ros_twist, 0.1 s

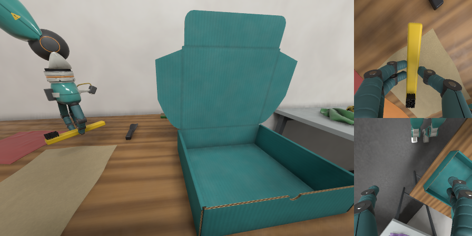R 344 -141 1176, 0 0 -100, 0 100 0, 126, tips 0 -75 146, 12 74 147, -12 74 147. L 182 542 897, 0 0 -100, 24 -97 0, 17, tips 0 16 145, 12 -18 146, -12 -18 146. Base. Head 46 22. Camera 173 67 1075, 64 67 -38, 72 -69 0

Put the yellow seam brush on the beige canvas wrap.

right_twist: {linear: {x: 0.000, y: 0.000, z: 0.000}, angular: {x: 0.00, y: 0.00, z: 0.00}}
right_gripper: {position: 0.126}
right_thumb: {thumb_x: 0.000, thumb_y: 0.000, thumb_z: 0.000}
right_index: {index_x: 0.000, index_y: 0.000, index_z: 0.000}
right_middle: {middle_x: 0.000, middle_y: 0.000, middle_z: 0.000}
left_twist: {linear: {x: -0.095, y: -0.016, z: -0.019}, angular: {x: -0.03, y: 0.02, z: -0.69}}
left_gripper: {position: 0.002}
left_thumb: {thumb_x: 0.000, thumb_y: 0.000, thumb_z: 0.000}
left_index: {index_x: 0.000, index_y: 0.000, index_z: 0.000}
left_middle: {middle_x: 0.000, middle_y: 0.000, middle_z: 0.000}
cmd_vel: {linear: {x: 0.000, y: 0.000}, angular: {z: 0.00}}
head: {pan: 0.00, tilt: 0.00}
